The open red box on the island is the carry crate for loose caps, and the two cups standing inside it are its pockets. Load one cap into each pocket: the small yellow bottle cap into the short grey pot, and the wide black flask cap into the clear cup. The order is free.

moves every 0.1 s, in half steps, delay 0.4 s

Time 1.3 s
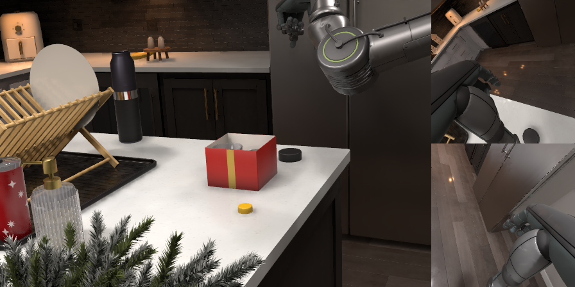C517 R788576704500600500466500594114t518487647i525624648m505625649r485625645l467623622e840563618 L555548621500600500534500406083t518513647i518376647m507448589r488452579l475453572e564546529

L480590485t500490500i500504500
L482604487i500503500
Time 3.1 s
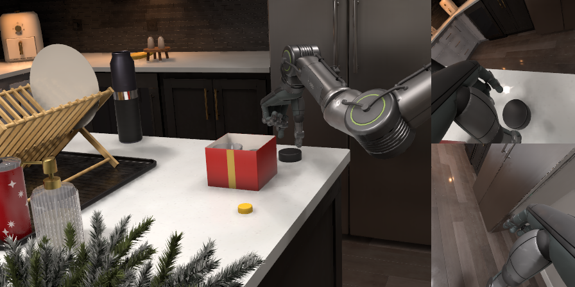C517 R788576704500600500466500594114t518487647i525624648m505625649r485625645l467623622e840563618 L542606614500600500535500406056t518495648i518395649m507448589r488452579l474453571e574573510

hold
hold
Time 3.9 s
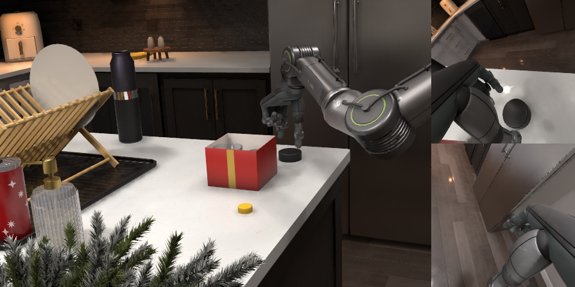C517 R788576704500600500466500594114t518487647i525624648m505625649r485625645l467623622e840563618 L542606614500600500535500406056t518495648i518395649m507448589r488452579l474453571e574573510

hold
L502506498t500495500i500504500
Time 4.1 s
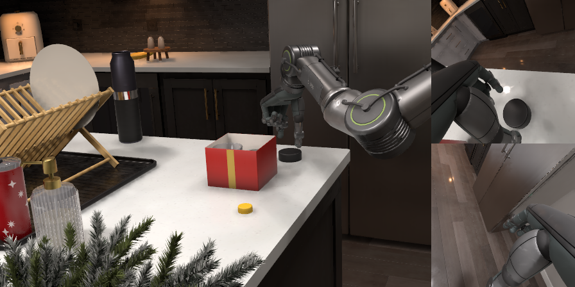C517 R788576704500600500466500594114t518487647i525624648m505625649r485625645l467623622e840563618 L542606613500600500535500406056t518495648i518395649m507448589r488452579l474453571e574573510

L502516500t500496500i500503500
L504528499t500491500i500508500m500500498r500500498l500500498
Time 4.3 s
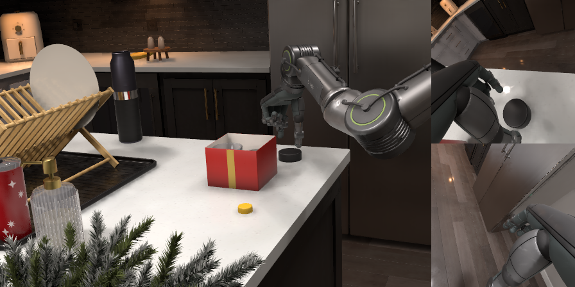C517 R788576704500600500466500594114t518487647i525624648m505625649r485625645l467623622e840563618 L542606613500600500535500406056t518495648i518395649m507448589r488452579l474453571e574573510

L504534499t500497500i500502500m501500500r500499500l501500500
L504532499t500496500i500504500
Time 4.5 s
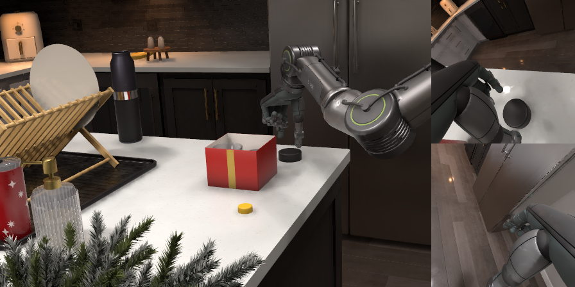C517 R788576704500600500466500594114t518487647i525624648m505625649r485625645l467623622e840563618 L542606613500600500535500406056t518495648i518395649m507448589r488452579l474453571e574573510

L502528500t500501500i500499500m500500501r500500501
L502518500
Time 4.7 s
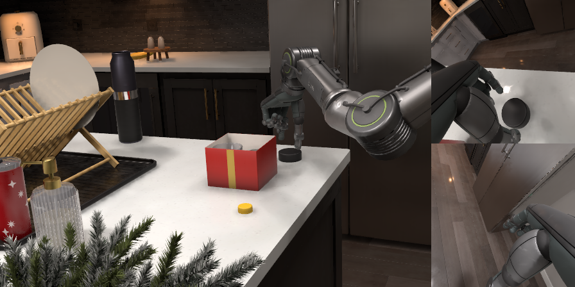C517 R788576704500600500466500594114t518487647i525624648m505625649r485625645l467623622e840563618 L542608614500600500535500406051t518491648i518398649m507448588r488452579l474453571e574574510

L502512498
hold
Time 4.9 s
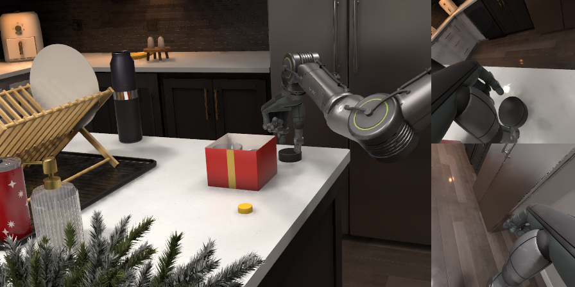C517 R788576704500600500466500594114t518487647i525624648m505625649r485625645l467623622e840563618 L543611614500600500535500406045t518488648i518401649m508448588r488452578l475453570e576575510

hold
hold
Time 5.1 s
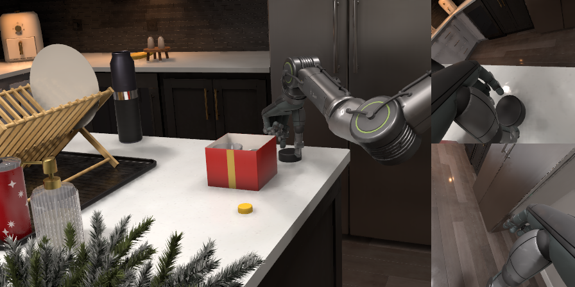C517 R788576704500600500466500594114t518487647i525624648m505625649r485625645l467623622e840563618 L543614614500600500535500406045t518487648i518401649m508448588r488452579l475453571e577577510

Lt500496500i500504500
Lt500494500i500507500
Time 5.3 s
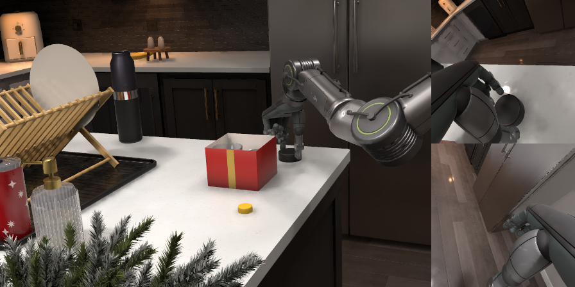C517 R788576704500600500466500594114t518487647i525624648m505625649r485625645l467623622e840563618 L543615614500600500535500406046t518488648i518400649m507448588r488452579l475453571e577577510

Li500505500
Lt500495500i500505500
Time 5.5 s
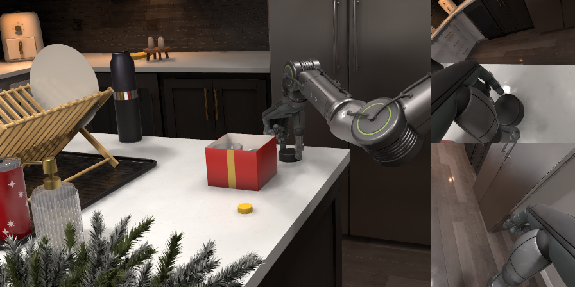C517 R788576704500600500466500594114t518487647i525624648m505625649r485625645l467623622e840563618 L543615614500600500535500406046t518488648i518400649m507448588r488452579l475453571e577578510

Lt500496500i500505500
Lt500496500
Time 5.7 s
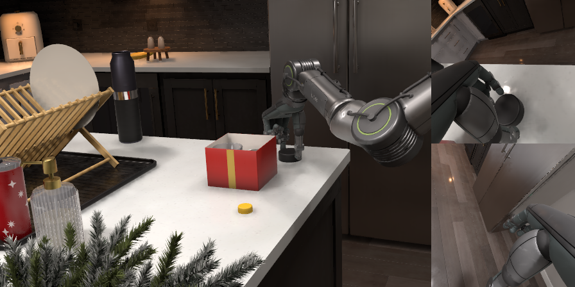C517 R788576704500600500466500594114t518487647i525624648m505625649r485625645l467623622e840563618 L543615614500600500535500406044t518487648i518402649m507448588r488452579l475453571e577578510

Lt500498500i500502500
Lt500492499i500507499m500500497r500500497l500500498
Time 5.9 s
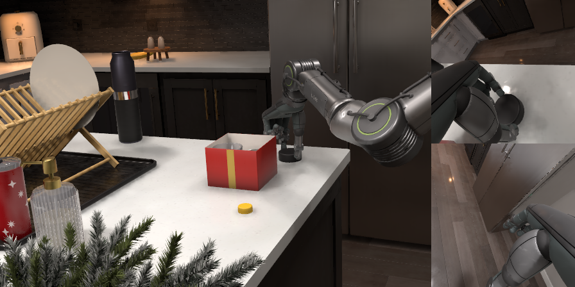C517 R788576704500600500466500594114t518487647i525624648m505625649r485625645l467623622e840563618 L543615614500600500535500406038t518483648i518406649m507448588r488452579l475453571e577578510

Lt500487498i501512498m500500496r500500496l500500497
Li501513498l501500497
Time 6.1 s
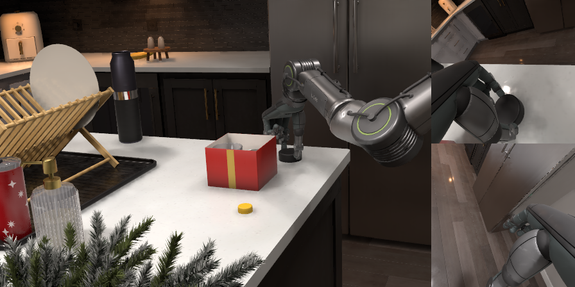C517 R788576704500600500466500594114t518487647i525624648m505625649r485625645l467623622e840563618 L543615614500600500535500406036t518482648i518408649m507448588r488452579l475453571e577578510

Lt501486498i502514498m500500496r500500496l501499497
Lm500500496l501499497
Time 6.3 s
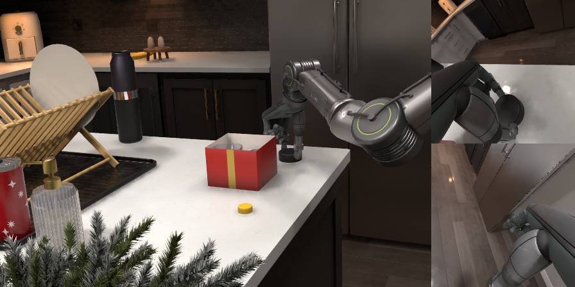C517 R788576704500600500466500594114t518487647i525624648m505625649r485625645l467623622e840563618 L543615614500600500535500406036t518482648i518408649m507448588r488452579l475453571e577578510

Lm500500496r500500497l500500497
Lm500500496r500499497l500500497
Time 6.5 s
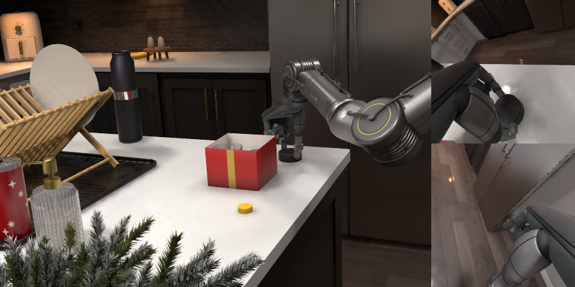C517 R788576704500600500466500594114t518487647i525624648m505625649r485625645l467623622e840563618 L543615614500600500535500406035t518481648i518409649m507448585r488452576l475453569e577578510

hold
Li501514498m500500497r500499497l500499497
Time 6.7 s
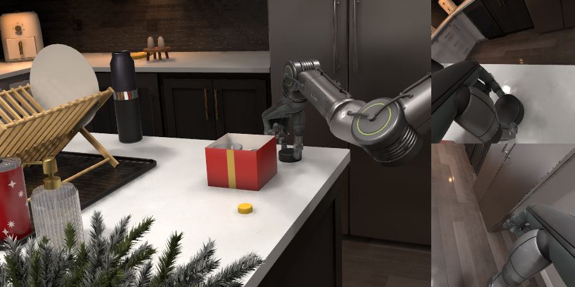C517 R788576704500600500466500594114t518487647i525624648m505625649r485625645l467623622e840563618 L543615614500600500535500406034t518480648i518409649m507448583r488452574l475453567e577578510

L500496498m500500497r500499497
L500484498
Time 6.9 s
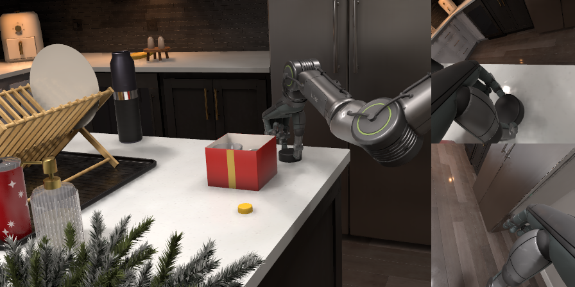C517 R788576704500600500466500594114t518487647i525624648m505625649r485625645l467623622e840563618 L543615614500600500535500406034t518480648i518409649m507448581r488452572l475453565e577578510

L500466498m500499498r499499498l500499499
L497444494
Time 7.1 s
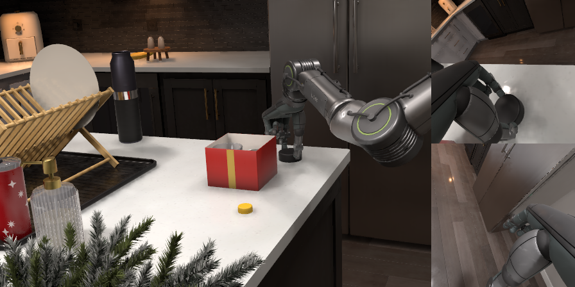C517 R788576704500600500466500594114t518487647i525624648m505625649r485625645l467623622e840563618 L543615614500600500535500406034t518480648i518409649m507448578r489452570l475452564e577578510

L493424491
L481406481m500499499r500498499l500499499
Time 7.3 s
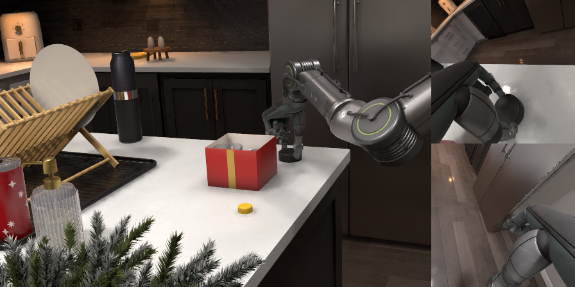C517 R788576704500600500466500594114t518487647i525624648m505625649r485625645l467623622e840563618 L543615614500600500535500406034t518480648i518409649m507448577r489451568l474452562e577578510

L467394469
L450396453
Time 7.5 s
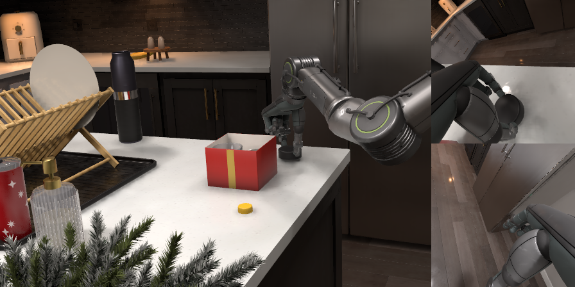C517 R788576704500600500466500594114t518487647i525624648m505625649r485625645l467623622e840563618 L543612614500600500535500406035t518480648i518409649m507447575r488451568l474451561e577577510

L436406439
L424426426
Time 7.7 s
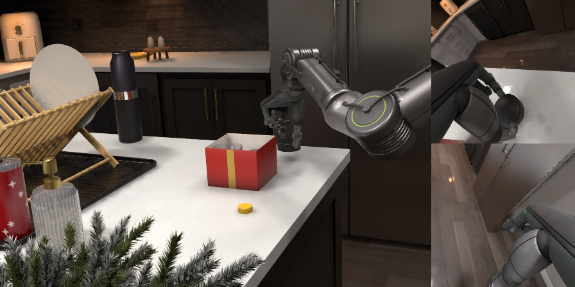C517 R788576704500600500466500594114t518487647i525624648m505625649r485625645l467623622e840563618 L542606613500600500535500406035t518480648i518409649m507447575r488450567l474451561e574574509

L415446420
L410466414
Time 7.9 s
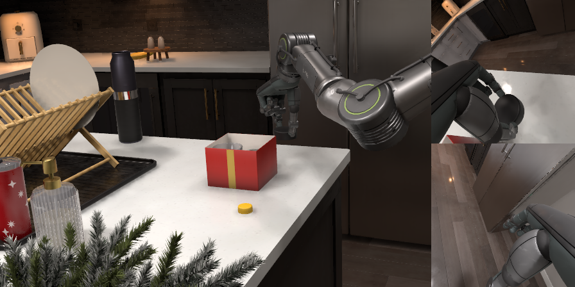C517 R788576704500600500466500594114t518487647i525624648m505625649r485625645l467623622e840563618 L539597610500600500535500406035t518480648i518409649m507446574r488449567l474450560e570568507

L408480413
L408496415
